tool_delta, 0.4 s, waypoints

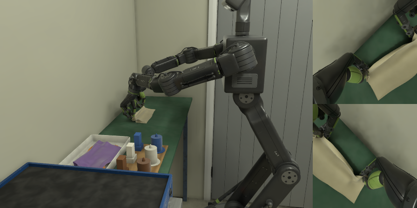R -101 503 1692, 29 96 -1, -96 29 4, 0, tips 12 43 121, 24 48 125, 6 57 123, -10 43 56, -22 42 51. L -144 504 1504, 27 96 -8, 90 -28 -33, 0, tips 18 -47 122, 26 -57 127, 5 -50 121, -10 -43 56, -22 -41 51. Base. Camera 532, -1 28 96, 100 2 0

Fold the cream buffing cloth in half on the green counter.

R500502499499500500532t504473503i501528501m500522502r500497507l501497506 L500499499501500500533t497532503i498478499m501471505r500504507l501502507 B500500500
